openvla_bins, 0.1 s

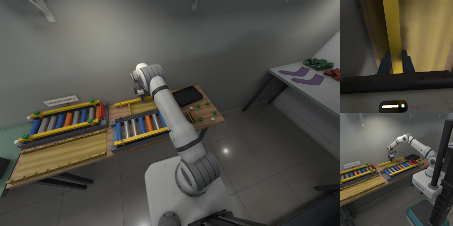R -235 -124 987, 0 61 79, 32 75 -58, 22. Base. Camera 740, 0 -61 -79

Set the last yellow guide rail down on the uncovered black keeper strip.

128 127 126 128 128 128 30 128 128 128
